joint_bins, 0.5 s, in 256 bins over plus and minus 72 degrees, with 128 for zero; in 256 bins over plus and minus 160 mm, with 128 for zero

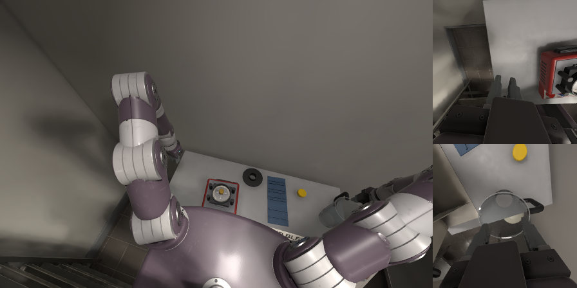R joints 47 64 -12 100 0 28 -128, 369 -514 225, 0 0 -100, 99 -15 0, 68. L joints 26 35 18 112 -1 15 -40, 368 339 252, 0 0 -100, -24 -97 0, 17. Torso joints 906. Base. Camera 13 19 973, 57 16 -81, 28 -96 0

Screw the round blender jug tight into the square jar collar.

128 127 128 129 128 128 128 183 128 125 128 128 128 130 128 47 121 128 128 128
